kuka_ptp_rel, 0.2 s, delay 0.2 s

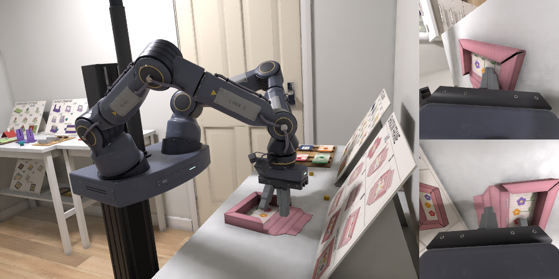R joints -7 64 12 68 -36 59 -54, 581 -66 846, 0 0 -100, -100 2 0, 0. L joints 22 67 33 93 -9 28 0, 490 -4 815, -1 -72 -69, 1 69 -72, 0. Torso joints 525. Base. Camera 899 -747 1216, -60 77 -22, 80 60 -10

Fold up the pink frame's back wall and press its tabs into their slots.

R: PTP_REL {A1 0.08, A2 3.15, A3 -0.20, A4 -4.52, A5 -0.03, A6 0.52, A7 -1.46}
R: GRIP(0.1)
L: PTP_REL {A1 0.00, A2 -0.02, A3 0.00, A4 0.06, A5 0.00, A6 -0.05, A7 0.00}
L: GRIP(0.1)
